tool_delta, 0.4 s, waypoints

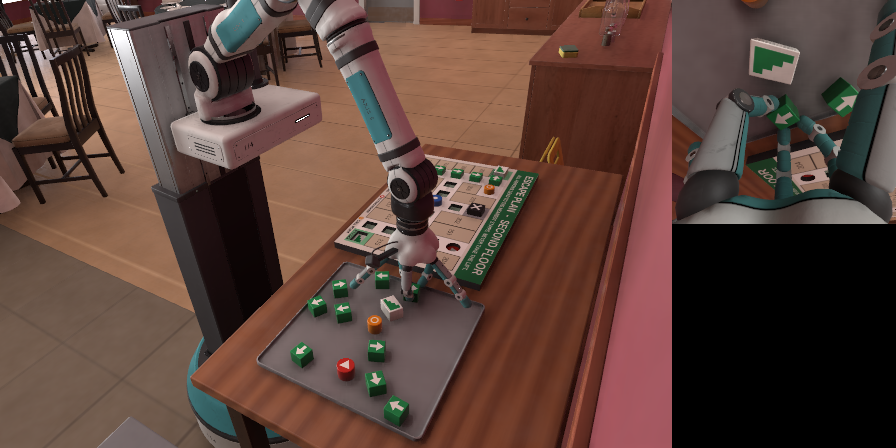R 101 658 737, 0 100 0, 33 0 94, 33, tips 0 -24 147, 113 -37 129, 15 20 147, -15 20 147, -113 -37 129. Base. Camera 689, -5 55 83, 100 9 0

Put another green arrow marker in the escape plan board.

R500500484500500500483t500507497i496502504m497495498r504494497l504502504 B500500500
